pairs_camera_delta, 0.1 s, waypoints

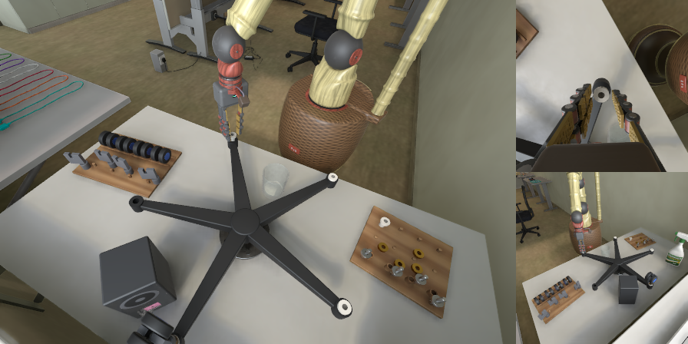R -86 -140 787, -5 63 78, 84 -39 37, 35. Base. Camera 679, 6 -63 -78

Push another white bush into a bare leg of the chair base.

position x=+0 y=-4 z=-5 rotation rx=+0.1 ry=+0.2 rz=-0.2 grip=-2 | base forward=+1 left=+0 turn_left=+0.0
